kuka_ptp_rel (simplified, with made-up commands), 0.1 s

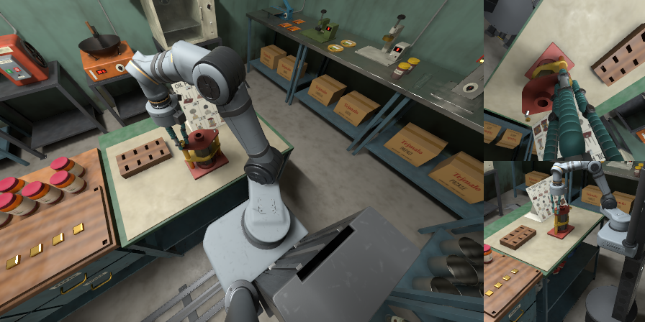R joints 33 -63 20 89 -25 85 -172, 505 96 225, 0 0 -100, 5 100 0, 29. Torso joints 726. Base. Camera -1 129 747, 46 -31 -83, -56 -83 0

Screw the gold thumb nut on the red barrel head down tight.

PTP_REL {A1 -0.12, A2 0.17, A3 -0.03, A4 0.07, A5 0.00, A6 -0.04, A7 3.44}
GRIP(20.3)
